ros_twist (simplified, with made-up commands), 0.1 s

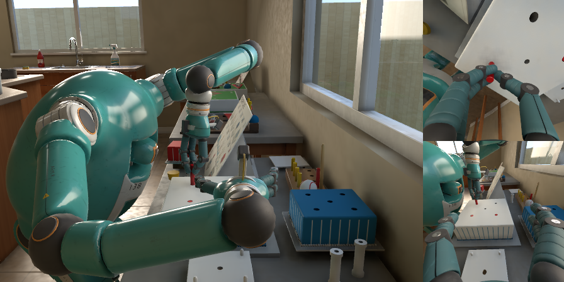R 474 -262 211, -28 95 -14, 96 28 0, 126, tips 0 -73 145, 12 72 146, -12 71 147. L 308 -34 144, -8 -5 -100, 78 -62 -3, 0, tips 0 8 144, 12 -2 144, -12 -8 146. Base. Camera 623 -939 474, -27 93 -26, 96 28 -2

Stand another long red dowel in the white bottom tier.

right_twist: {linear: {x: 0.000, y: 0.000, z: 0.000}, angular: {x: 0.00, y: 0.00, z: 0.00}}
right_gripper: {position: 0.126}
right_thumb: {thumb_x: 0.000, thumb_y: 0.000, thumb_z: 0.000}
right_index: {index_x: 0.000, index_y: 0.000, index_z: 0.000}
right_middle: {middle_x: 0.000, middle_y: 0.000, middle_z: 0.000}
left_twist: {linear: {x: 0.000, y: 0.000, z: 0.000}, angular: {x: 0.00, y: 0.00, z: 0.00}}
left_gripper: {position: 0.022}
left_thumb: {thumb_x: 0.000, thumb_y: 0.061, thumb_z: 0.000}
left_index: {index_x: 0.000, index_y: -0.054, index_z: 0.000}
left_middle: {middle_x: 0.000, middle_y: -0.063, middle_z: 0.000}
cmd_vel: {linear: {x: 0.000, y: 0.000}, angular: {z: 0.00}}
